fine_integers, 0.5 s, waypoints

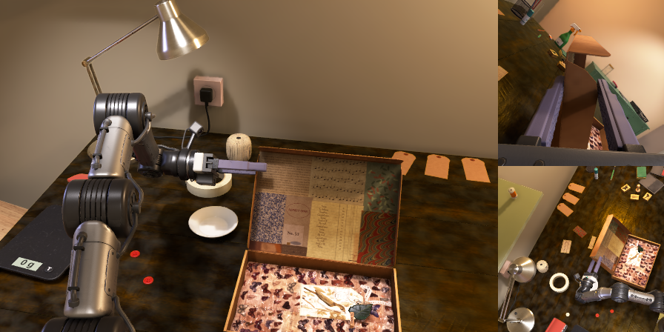R 534 -133 191, 1 -100 2, -74 1 67, 40. Camera -335 -250 764, 83 14 -54, 17 -99 0
53363,-13252,19149,14525,-6342,6635,3990

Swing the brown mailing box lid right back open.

57342,-13312,14555,15424,-3202,3878,3718
